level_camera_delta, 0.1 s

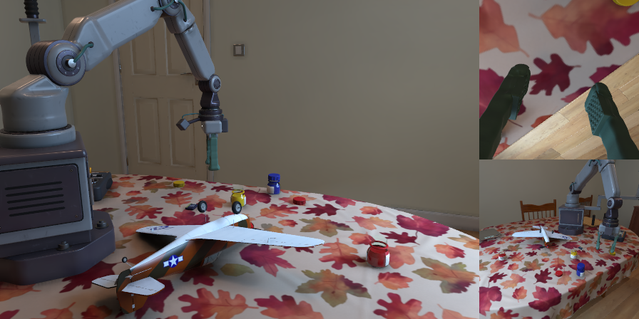R -78 276 1057, 1 100 0, -20 0 98, 53. Camera 1115, 0 25 97, 100 0 0

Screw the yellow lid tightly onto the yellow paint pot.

R450502513500452501500
